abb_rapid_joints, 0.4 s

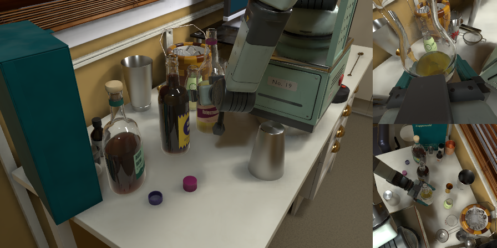R joints -102 62 -19 126 -40 48 170, 186 175 112, 67 -61 -43, -67 -74 0, 94. Camera -230 866 534, 48 -68 -55, -82 -57 -1
MoveAbsJ [-101.9,62.2,-19.3,125.5,-40.5,48.5,170.3], vmax, fine, tool0;
g_MoveTo 94.0;

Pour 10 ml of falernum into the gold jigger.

MoveAbsJ [-105.4,61.4,-20.5,124.3,-36.2,50.0,166.7], vmax, fine, tool0;
